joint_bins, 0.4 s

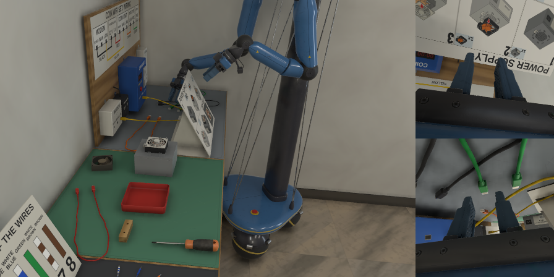R joints 24 0 74 44 -64 -86, 486 -246 46, 47 47 -75, -70 71 0, 34. L joints -15 -22 138 0 -71 0, 425 121 298, 68 -18 -71, 26 96 0, 34. Torso joints 838. Base. Camera 955 1628 805, -31 -83 -46, -95 31 6

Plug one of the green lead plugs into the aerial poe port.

121 138 98 136 148 118 70 128 127 129 128 128 128 91 128 128 128 128
